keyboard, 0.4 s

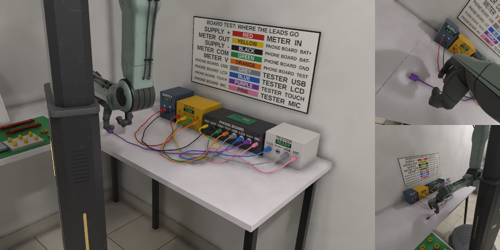R -270 604 1422, 0 100 2, 78 -1 62, 19, tips 22 30 129, 23 82 130, 8 52 89, -13 48 80. Base. Camera 643, 1 38 93, 100 -3 0

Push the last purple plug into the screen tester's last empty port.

> a8 f7 w2 q2
